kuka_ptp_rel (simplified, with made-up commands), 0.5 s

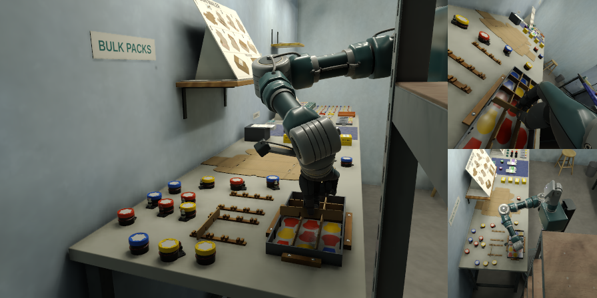R joints 83 -1 -111 102 -80 108 31, 316 31 56, -2 -9 -100, -26 -96 9, 0, tips 14 42 123, 24 52 125, 5 54 125, -10 42 56, -22 42 51. Torso joints 695. Base. Camera 427 739 367, 11 -97 -23, -99 -11 -3

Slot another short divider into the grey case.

PTP_REL {A1 -0.81, A2 -0.74, A3 -0.53, A4 -3.67, A5 3.02, A6 -0.18, A7 2.39}
